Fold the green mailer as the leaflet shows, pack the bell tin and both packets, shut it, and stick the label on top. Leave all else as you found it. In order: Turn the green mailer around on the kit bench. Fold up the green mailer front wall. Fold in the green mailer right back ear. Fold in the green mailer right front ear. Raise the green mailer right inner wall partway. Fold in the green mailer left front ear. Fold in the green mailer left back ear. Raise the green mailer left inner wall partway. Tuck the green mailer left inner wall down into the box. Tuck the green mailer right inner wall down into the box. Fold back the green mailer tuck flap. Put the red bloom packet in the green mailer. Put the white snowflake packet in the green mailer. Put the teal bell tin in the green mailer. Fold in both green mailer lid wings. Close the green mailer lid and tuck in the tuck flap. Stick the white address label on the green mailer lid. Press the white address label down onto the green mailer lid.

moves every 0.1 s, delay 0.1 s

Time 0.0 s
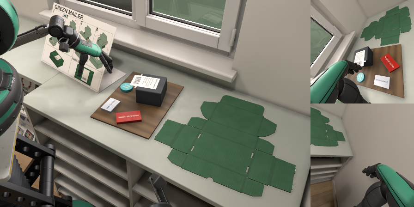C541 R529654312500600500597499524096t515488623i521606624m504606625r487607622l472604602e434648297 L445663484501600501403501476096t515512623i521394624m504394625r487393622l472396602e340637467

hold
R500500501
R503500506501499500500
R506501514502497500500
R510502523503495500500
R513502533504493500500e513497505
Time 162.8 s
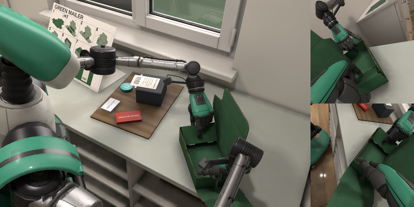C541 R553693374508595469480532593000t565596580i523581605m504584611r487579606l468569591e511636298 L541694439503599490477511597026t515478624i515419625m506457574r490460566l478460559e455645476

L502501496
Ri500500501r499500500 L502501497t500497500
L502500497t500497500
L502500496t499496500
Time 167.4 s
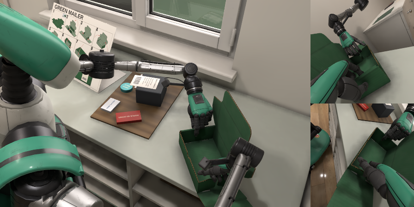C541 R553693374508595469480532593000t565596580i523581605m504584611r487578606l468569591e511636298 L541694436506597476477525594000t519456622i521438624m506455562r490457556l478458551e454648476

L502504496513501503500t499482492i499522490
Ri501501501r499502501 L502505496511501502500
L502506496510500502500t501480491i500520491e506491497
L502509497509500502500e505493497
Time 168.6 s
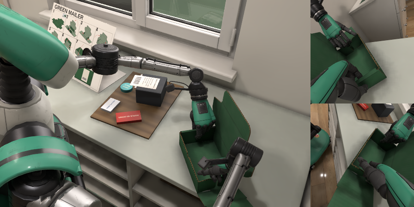C541 R553693374508595469481532593000t565596580i523581605m504584611r486579606l468569591e511636298 L541697435500600506476494597000t517460623i516442622m506454561r490457556l478458551e459642473

hold
L501521500
Rr500501501
L501521500501500502500
hold
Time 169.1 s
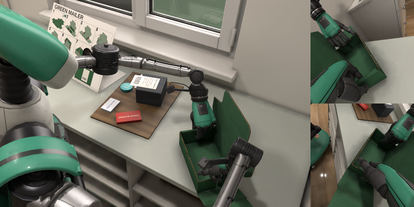C541 R553693374508595469481532593000t565596580i523579605m504584611r486579606l468569591e511636298 L541697435500600508476492597000t517461623i517443622m506454560r490457556l478458551e459641472

Ri501503501r500501501
hold
Ri501503501
Rr500501500
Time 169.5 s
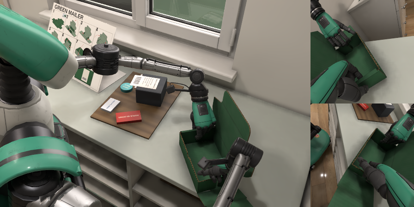C541 R553693374508595468481532593000t565596580i523580605m504584611r487579606l468569591e511636298 L541697435500600508476492597000t517461623i517443621m506454560r490457556l478458551e460641472

hold
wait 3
Rr501501500
hold
hold
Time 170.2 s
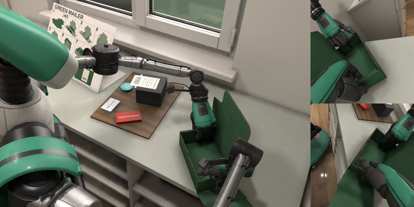C541 R553693374507595468481533593000t565596580i523580605m504584611r487579606l468569591e511636298 L542697435500600508476492597000t517461623i517443621m506454560r490457556l478458551e459641472

Rr500500501
hold
Rr499500501
hold
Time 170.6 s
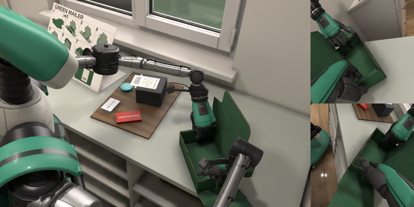C541 R553693374507595468481533593000t565596580i523580605m504584611r488578606l468569591e511636298 L542697435500600508476492597000t517461623i517443621m506454560r490457556l478458551e459641472

hold
Rr499501500
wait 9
Ri501501501
hold
hold
Rr499502501
hold
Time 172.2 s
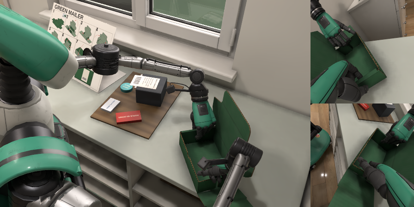C541 R552693374508594468481533592000t565596580i523581605m504584611r487578605l468569591e511636298 L542697435500600508476492597000t517461623i517443621m506454560r490457556l478458551e459641472

Rm501500500
hold
Ri500501500 L501518500501500502500
L501514500503500502500
L501510500505500503500
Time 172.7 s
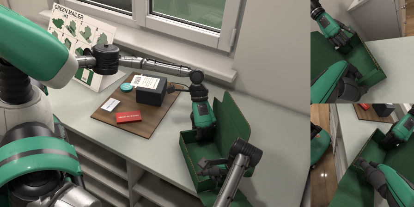C541 R552693374508594468481533592000t565596580i523581605m505584611r487578606l468569591e511636298 L541697435499600509476491597000t517461623i517443622m506454560r490457556l478458551e460641472

L501507500505500503500
R501506500r499501502 L500505502503500502500
R497506505 L496505507
R493506511 L491506513501499501500
